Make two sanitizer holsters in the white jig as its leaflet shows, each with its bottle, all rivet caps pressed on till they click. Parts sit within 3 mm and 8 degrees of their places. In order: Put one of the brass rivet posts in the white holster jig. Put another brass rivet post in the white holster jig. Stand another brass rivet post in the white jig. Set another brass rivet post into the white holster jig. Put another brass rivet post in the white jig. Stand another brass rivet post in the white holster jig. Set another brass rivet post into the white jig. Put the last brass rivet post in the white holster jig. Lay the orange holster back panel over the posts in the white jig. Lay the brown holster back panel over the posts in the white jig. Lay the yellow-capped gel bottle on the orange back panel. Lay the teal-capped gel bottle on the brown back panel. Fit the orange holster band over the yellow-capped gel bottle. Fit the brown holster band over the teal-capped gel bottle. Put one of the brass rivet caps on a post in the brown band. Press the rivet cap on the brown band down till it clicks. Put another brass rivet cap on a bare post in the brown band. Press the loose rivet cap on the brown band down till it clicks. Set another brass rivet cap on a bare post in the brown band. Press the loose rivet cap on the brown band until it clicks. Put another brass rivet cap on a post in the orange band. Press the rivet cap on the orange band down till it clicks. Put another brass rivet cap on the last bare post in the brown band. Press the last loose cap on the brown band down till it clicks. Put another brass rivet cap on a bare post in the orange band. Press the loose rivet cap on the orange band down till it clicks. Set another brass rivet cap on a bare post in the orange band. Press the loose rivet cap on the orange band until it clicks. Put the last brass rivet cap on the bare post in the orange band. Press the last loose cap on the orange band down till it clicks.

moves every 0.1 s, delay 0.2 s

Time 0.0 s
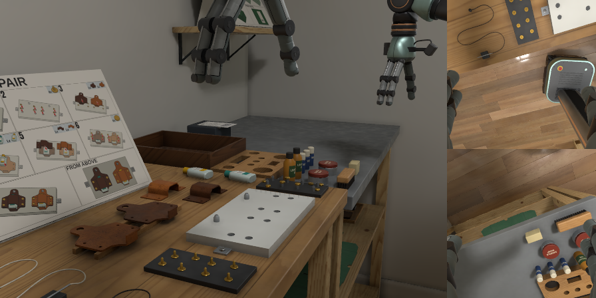C513 R610534543500600500429500430126t500425646i512574647m488574647e665491488 L509507390500600500571500570126t500575645i512426647m488426647e548429323

R502499500 L502498499
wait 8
Lt500499500i500501500m500501500
Lt500495500i500505500m500505500
L503497499i500505500m500505500e498490501
Lt500495500i500505500m500505500e498489501
R501499500 Lt500496500i500504500m500504500
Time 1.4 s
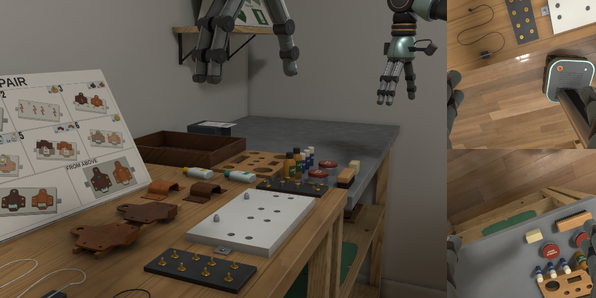C513 R610534543500600500429500430126t500425646i512574647m488574647e665491488 L509507390500600500571500570125t500572646i512430647m488430647e549431323

Lt500496500i500504500m500504500
Li500504500m500504500
Lt500497500i500504500m500504500
Lt500497500i500504500m500504500
Lt500497500i500504500m500504500
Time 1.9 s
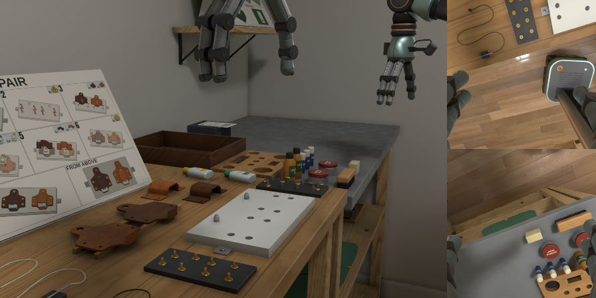C513 R610534543500600500429500430126t500425646i512574647m488574647e665491488 L509507390500600500571500570112t500566646i512437647m488437647e548428323

Lt500497500i500504500m500504500 B502504492
Lt500497500i500504500m500504500 B507512477
Lt500497500i500504500m500504500 B512522459
Lt500497500i500504500m500504500 B516529446
Lt500497500i500504500m500504500 B518532439
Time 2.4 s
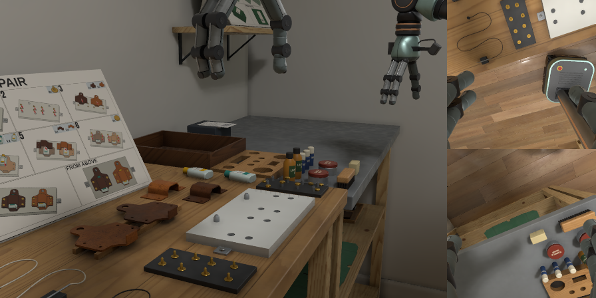C513 R613533544500600500426500433126t500425646i512574647m488574647e665491487 L506506396500600500574500567101t500561646i512442647m488442647e543428326

Lt500497500i500504500m500504500 B518531441
Lt500497500i500504500m500504500 B515527450
Lt500496500i500504500m500504500 B510519464
Lt500496500i500504500m500504500 B505509482
Lt500496500i500505500m500505500
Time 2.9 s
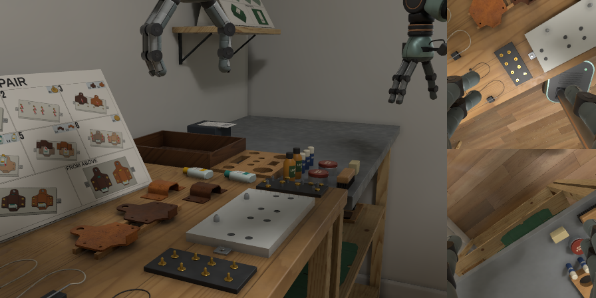C513 R623534548501600500414500449126t500425646i512574647m488574647e664491481 L487508424501600500586499551091t500556646i512448647m488448647e512428348

Lt500496500i500505500m500505500
Li500505500m500505500
Lt500497500i500505498m500505498
Lt500496500i500505496m500505496
Lt500496499i500505493m500505493
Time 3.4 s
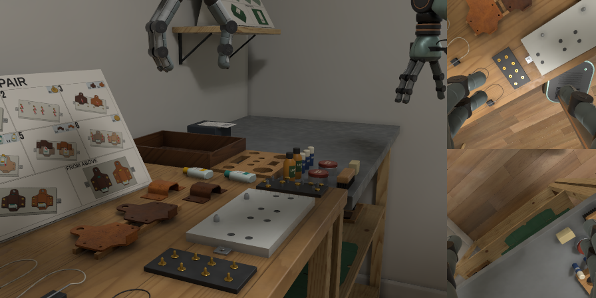C513 R626534548500600500413500451126t500425646i512574647m488574647e664491480 L489506427500600500587500549079t500551646i512455647m488455647e508428352

Lt500496499i500504493m500504493
Lt500496498i500504493m500504493
Lt500495495i500504493m500504493
Lt500495493i500505493m500505493
L501499498t500495493i500505495m500505495
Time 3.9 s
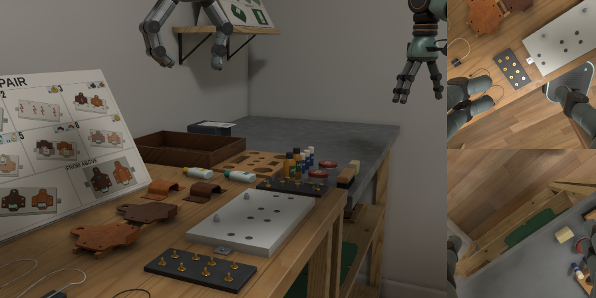C513 R625534548500600500413500451126t500425646i512574647m488574647e664491480 L487507427500600500587500549065t500545645i512463638m488463638e508428352

R500504500e499504501 L501503498t500495493i500505497m500505497e500506500
R500509500e499509501 L501508498t500496494i500504499m500504499e500508500
R501510499e499510501 L502509498t500496495i500505500m500505500e500510500
Re499506501 L502504499t500497496i500505500m500505500e500507500
Lt500496497i500505500m500505500
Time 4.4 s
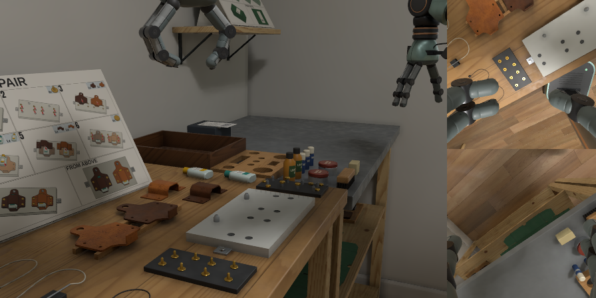C513 R625536548500600500413500451126t500425646i512574647m488574647e664493480 L488510426500600500587500549047t500535633i512471631m488471631e508430352

Lt500496499i500505500m500505500
Lt500496500i500505500m500505500
Lt500495500i500505500m500505500
L502499498t500494500i500505500m500505500
L502499498t500494500i500505500m500505500
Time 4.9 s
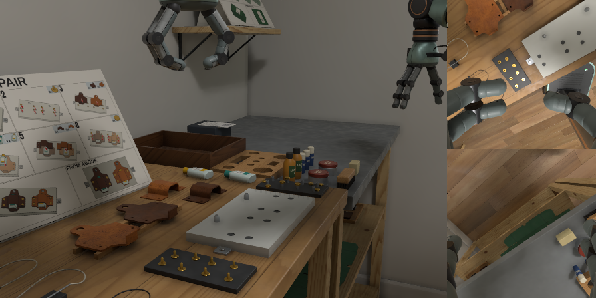C513 R625537548500600500413500451126t500425646i512574647m488574647e664495480 L488510427500600500587500549034t500530630i512479631m488479631e508431352

L504504498500499500500t500495500i500505500m500505500
L508512498500497500500t500495500i500505500m500505500
L512522497500493500500t500495500i500505500m500505500
L516533497500488501500t500495500i500505500m500505500
L519541497500484501500t500495500
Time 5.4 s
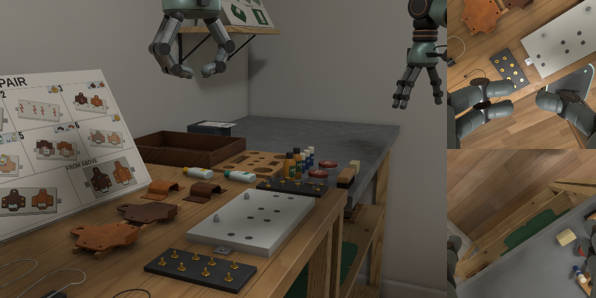C513 R625537548500600500413500451126t500425646i512574647m488574647e664495480 L489514427501600500585499552018t500521630i512486631m488486631e510439351

L520544498500481500500t500495499
L520544497500480500500t500495499
L521546498500479501500t500495500
L520545498500480501500t500499499i500502499m500502499
L519543498500482500500t500495496i500506497m500506497
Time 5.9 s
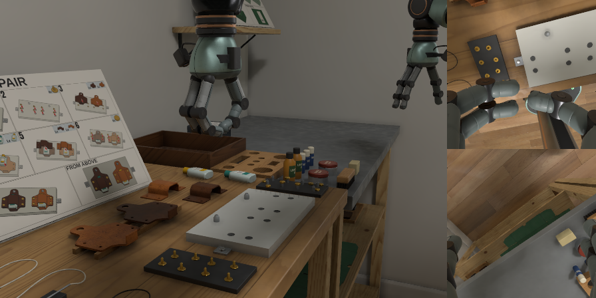C513 R625537548500600500413500451126t500425646i512574647m488574647e664495480 L498535426501600500567499574008t500515630i512490631m488490631e522467350

L516534498500487500500t500498499i500502499m500502499
L513526498500492501500t500495498i500503499m500503499
L507515499500496501500t500501503i500497502m500497502
Lt500501502
hold
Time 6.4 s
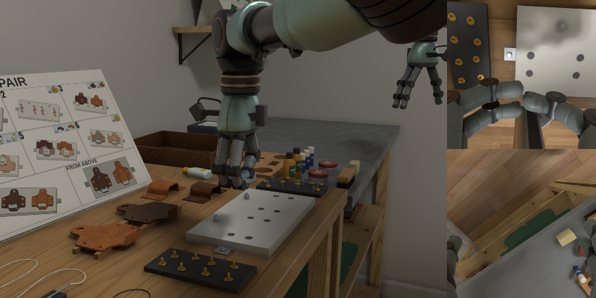C513 R625537548500600500413500451126t500425646i512574647m488574647e664495480 L506556425500600500544500590000t500509628i512493629m488493629e538485353

hold
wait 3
L502498499
hold
L502498499
hold
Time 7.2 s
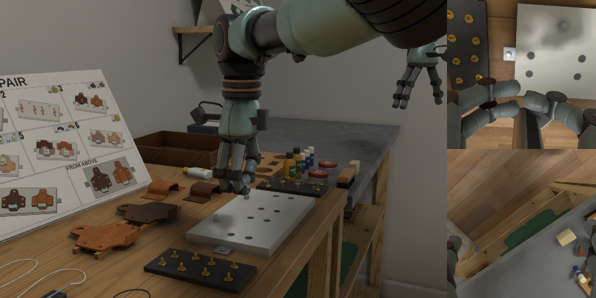C513 R625537548500600500413500451126t500425646i512574647m488574647e664495480 L507557425500600500543500590002t500510629i512491631m488491631e540486353

hold
L500503492500501500500
L498507483500502500500
L497512473500504500500
L496516465500506500500
L496519459500508500500
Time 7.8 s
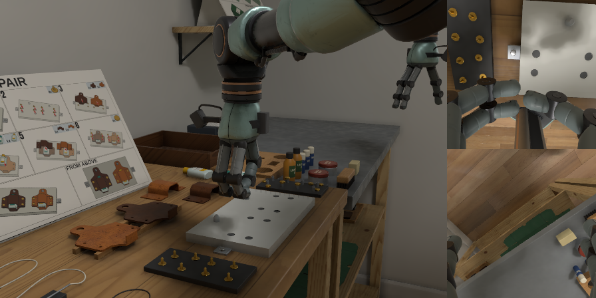C513 R625537548500600500413500451126t500425646i512574647m488574647e664495480 L506559422500600500544500590002t500510629i512491631m488491631e539484350

L495519459500508500500
L496519462500507500500
L496518467500506500500
L498515479500504500500
L500512489
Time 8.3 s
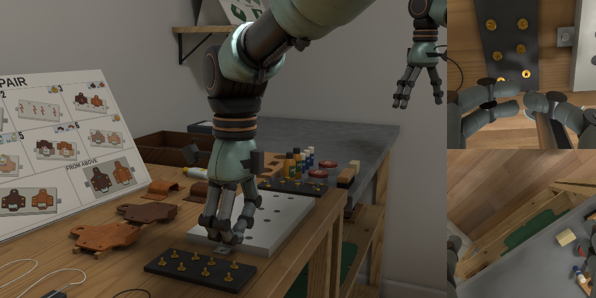C513 R625537548500600500413500451126t500425646i512574647m488574647e664495480 L504569401500600500555500583002t500510629i512491631m488491631e536473339

L501507496
hold
hold
hold
L501502499
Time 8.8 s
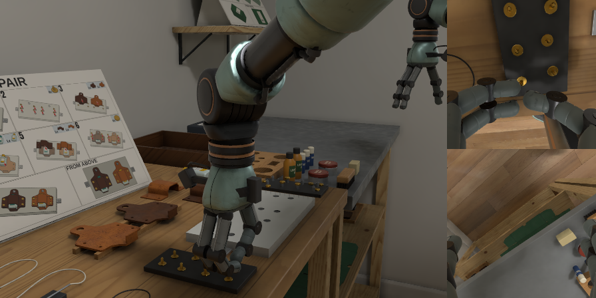C513 R625537548500600500413500451126t500425646i512574647m488574647e664495480 L503575396500600500558500581002t500510629i512491631m488491631e538473338

L501506499
L501508500
L502508500
L502506499
L501504500
L501502500
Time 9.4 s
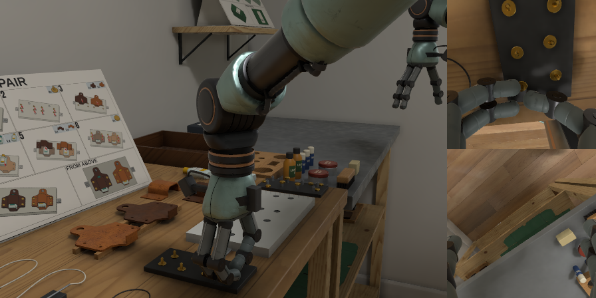C513 R625537548500600500413500451126t500425646i512574647m488574647e664495480 L503578395500600500558500581002t500510629i512491631m488491631e540477340

hold
L501499499
hold
hold
Lt500498500i500502500m500502500
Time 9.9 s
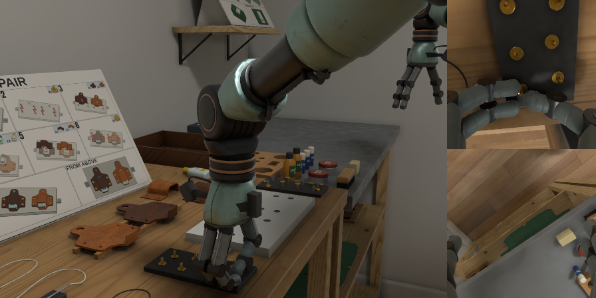C513 R625537548500600500413500451126t500425646i512574647m488574647e664495480 L503580395500600500558500581002t500510629i512491631m488491631e541478340

Lt500495500i500505500m500505500
Lt500499499i500501499m500501499
Lt500499499i500501499m500501499
Lt500499499i500502499m500501499
Lm500501500
L501498500i500501500
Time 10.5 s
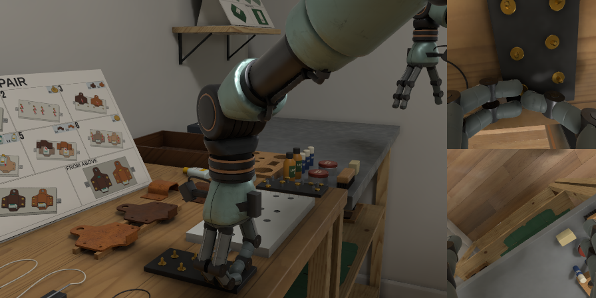C513 R625537548500600500413500451126t500425646i512574647m488574647e664495480 L503580395500600500558500581000t500508629i512493630m488493630e541478340

L501497500
L501495499
L501490500
L501483501
L505480510
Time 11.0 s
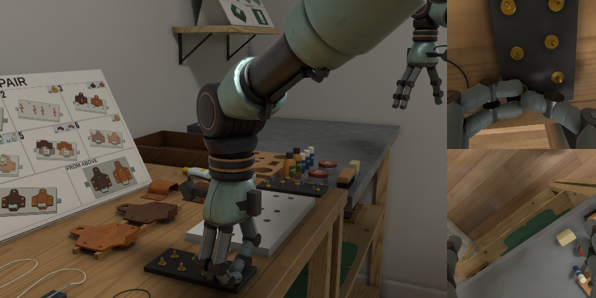C513 R625537548500600500413500451126t500425646i512574647m488574647e664495480 L503579395500600500558500581000t500508629i512493631m488494630e540477340

L509482522
L512488536501498500500
L516494545
L517498550500497500500
L517499550500497501500
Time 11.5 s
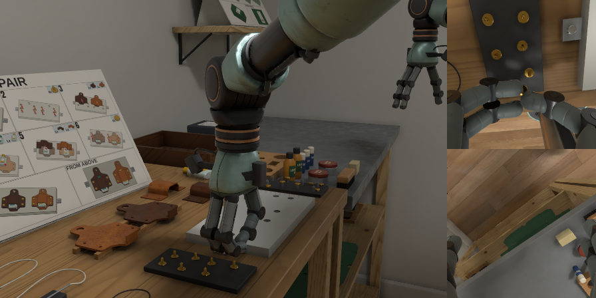C513 R625537548500600500413500451126t500425646i512574647m488574647e664495480 L505571404500600500557500582000t500508629i512493631m488494630e539477341

L518499551500496501500
L517499549500496500500
L517499550500496500500
L516499549500497500500
L514498542501497499500
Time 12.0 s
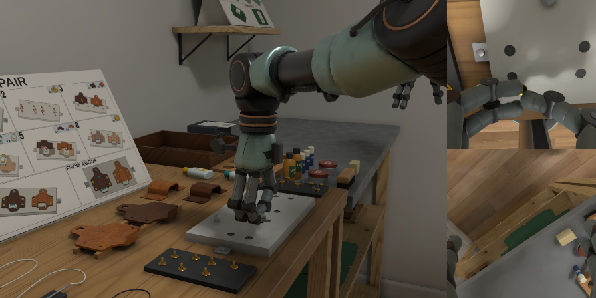C513 R625537548500600500413500451126t500425646i512574647m488574647e664495480 L514571432500600500552500585000t500508629i512493631m488494630e553497363

L508498524
R501499499 L503499506
hold
hold
hold
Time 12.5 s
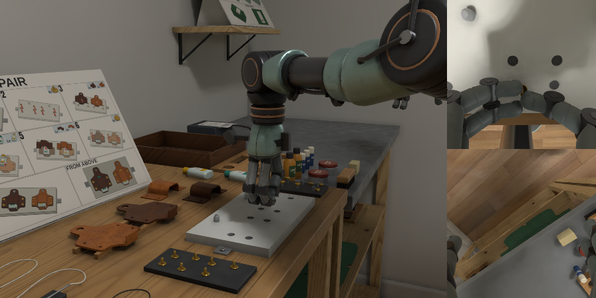C513 R625537548500600500413500451126t500425646i512574647m488574647e664495480 L519571449501600500549499587000t500508629i512493631m488494630e559503380

L494500499500499501500
L489501499499497501500
L488502498499496500500
L491504498500497500500
L494506498500498501500
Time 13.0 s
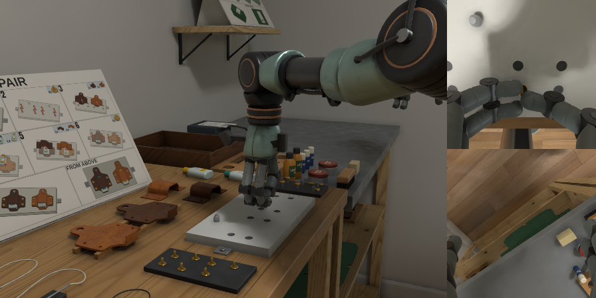C513 R625537548500600500413500451126t500425646i512574647m488574647e664495480 L517571448500600501548499588000t500508629i512493631m488494630e558502380

L498507499
L500505499
hold
hold
hold
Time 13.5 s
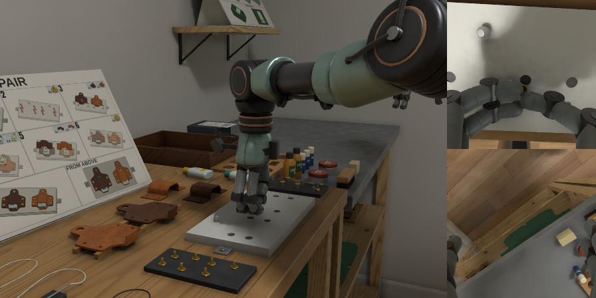C513 R625537548500600500413500451126t500425646i512574647m488574647e664495480 L514574448500600500544500590000t500508629i512493631m488494630e556502382

L500502502
L500505504
L500506503
L500504501t500499500i500502499
L500504500
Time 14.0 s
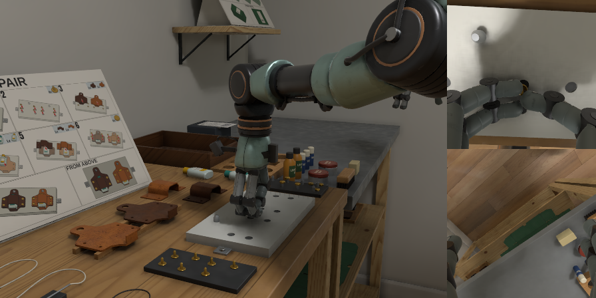C513 R625537548500600500413500451126t500425646i512574647m488574647e664495480 L513576449500600500544500590000t500508629i512493631m488494630e556502383

L501503499
hold
L501501499
hold
hold
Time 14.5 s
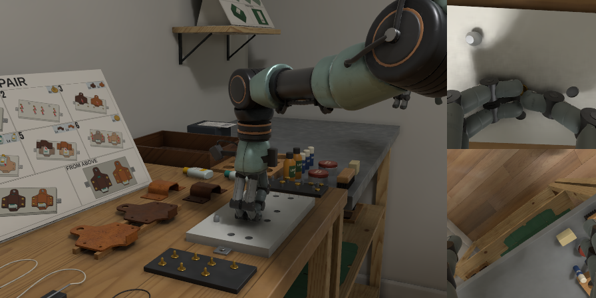C513 R625537548500600500413500451126t500425646i512574647m488574647e664495480 L513578449500600500544500590000t500508629i512493631m488494630e557502384

Li500501499
Lt500499500i500501500
Lt500501500i500499500m500499500
Lt500503500i500498500m500497500
hold
L501499499
hold
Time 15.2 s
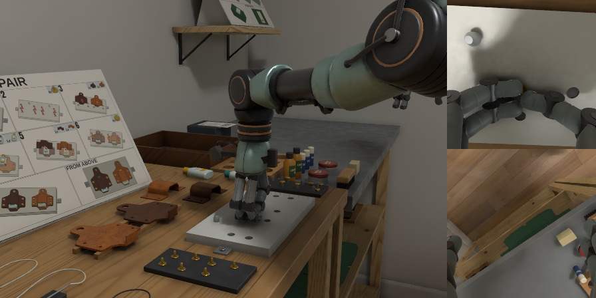C513 R625537548500600500413500451126t500425646i512574647m488574647e664495480 L513578449500600500544500590000t500509629i512492630m488493630e557502384

L501497499i500499500
L501494499
L501487500
L501479501501499500500m500499500
L503474507504497499500
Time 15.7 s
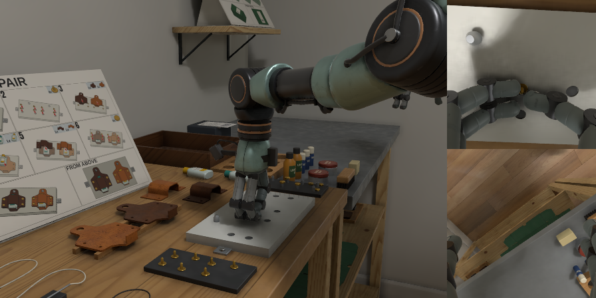C513 R625537548500600500413500451126t500425646i512574647m488574647e664495480 L513578449500600500544500590002t500510629i512491630m488491630e557502384

L505472515509493497500
L508478528517485493500
L512482541525478488500
L513479549529472482500
L512470553531468478500
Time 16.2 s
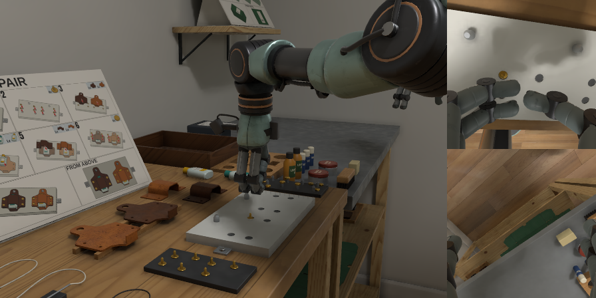C513 R625537548500600500413500451126t500425646i512574647m488574647e664495480 L515565456504599514532486594003t500511629i512491630m488490630e554501380

L507461550531466473500
L503454544530465469500
L496451536528465466500
L490449529526467465500
L483449522525468463500
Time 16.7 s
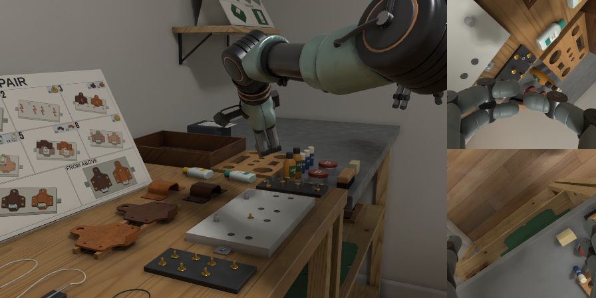C513 R625537548500600500413500451126t500425646i512574647m488574647e664495480 L520548484516571569462440570003t500511629i512491630m488490630e551499375

L478452515523470461500
L473455508522472459500
L469459502521473459500
L466465496521474459500
L463470491521475458500
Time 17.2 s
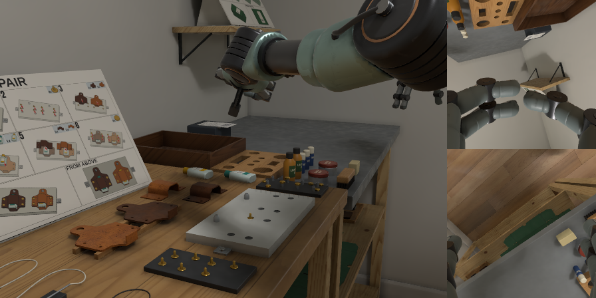C513 R625537548500600500413500451126t500425646i512574647m488574647e664495480 L509521496499526597404474506003t500511629i512491630m488490630e549498370

L461477486520476457500
L462484483519477459500
L465491481518479462500
L471498481516481466500
L473502479515481467500
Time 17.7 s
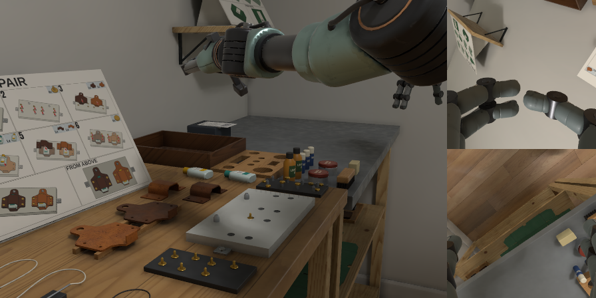C513 R625537548500600500413500451126t500425646i512574647m488574647e664495480 L488506490465503593421553468003t500511629i512491630m488490630e547496366

L471508475516479464500
L472514472517478462500
L477519471517478462500
L482523471515478463500
L487528470514477463500
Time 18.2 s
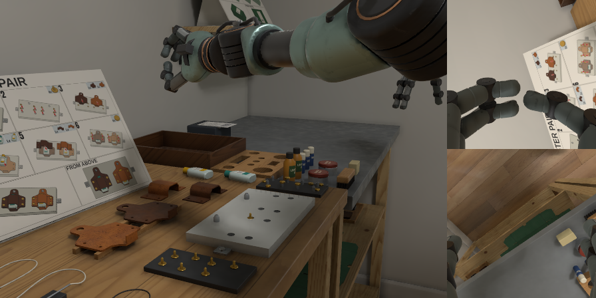C513 R625537548500600500413500451126t500425646i512574647m488574647e664495480 L471510478436511576486595474003t500511629i512491630m488490630e546494363

L493530470514476464500
L499531470512476466500
L504533470511476467500
L510533471509477468500
L515532471508476468500
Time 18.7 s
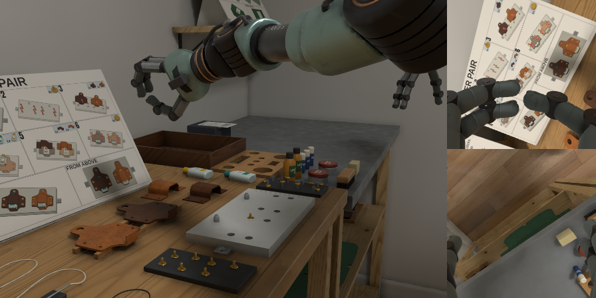C513 R625537548500600500413500451126t500425646i512574647m488574647e664495480 L464526461426542552554583509003t500511629i512491630m488490630e544492360

L520530473506476470500
L524528474504477472500
L528525475502477472500
L532522475501477473500
L535520475499477473500
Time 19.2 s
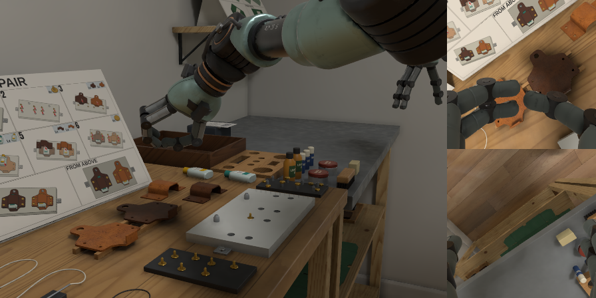C513 R625537548500600500413500451126t500425646i512574647m488574647e664495480 L471543447439573532577544546003t500511629i512491630m488490630e542490357

L537516476498478474500
L538511477496480476500
L538508478495481478500
L534505481494484481500
L529502484495487484500
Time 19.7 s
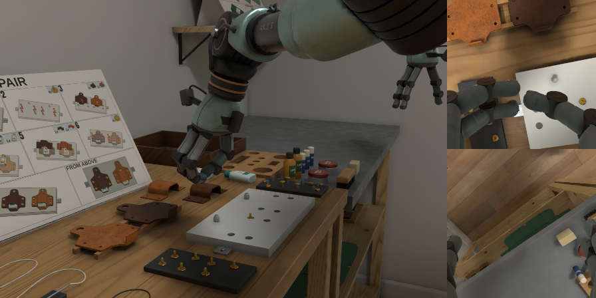C513 R625537548500600500413500451126t500425646i512574647m488574647e664495480 L492556433475596511561507579003t500511629i512491630m488490630e540487355

L520499489496491489500
L512498494497495494500
hold
L502499499500500499500
hold
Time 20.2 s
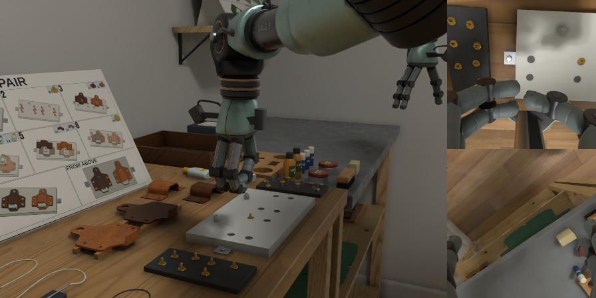C513 R625537548500600500413500451126t500425646i512574647m488574647e664495480 L506557425499600500544501590003t500511629i512491630m488490630e539486354

hold
L500504492
L499511484
L499518474
L499524466
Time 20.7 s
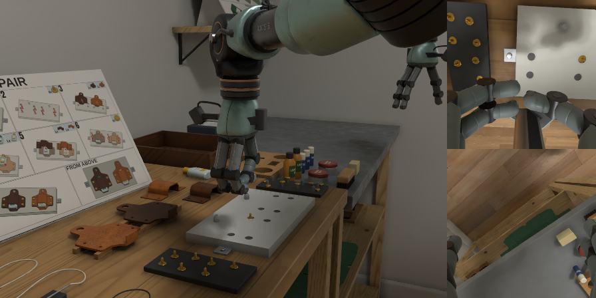C513 R625537548500600500413500451126t500425646i512574647m488574647e664495480 L506558424500600500544500590003t500511629i512491630m488490630e539485353

L498525463
L499524467
L499521477
L500515489
L501507496
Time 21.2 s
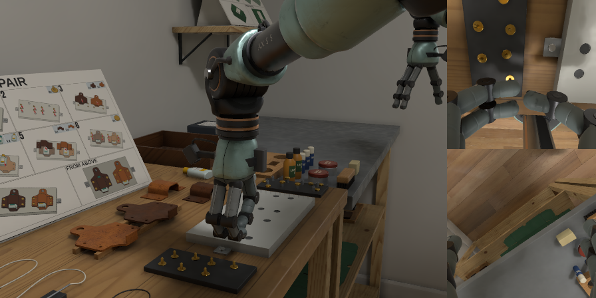C513 R625537548500600500413500451126t500425646i512574647m488574647e664495480 L505570407500600500544500590003t500511629i512491630m488490630e539480343

hold
hold
hold
L502503500
L502507500
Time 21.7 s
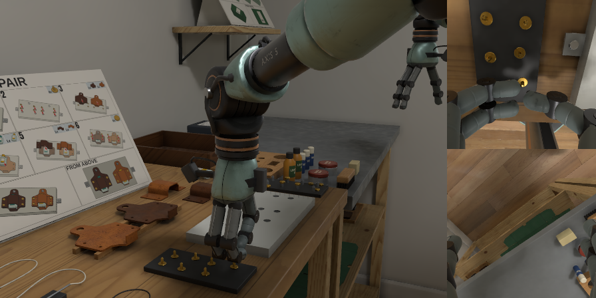C513 R625537548500600500413500451126t500425646i512574647m488574647e664495480 L505575405500600500544500590003t500511629i512491630m488490630e541481343

L502508500
L502508500
L502507500
L501505500
hold
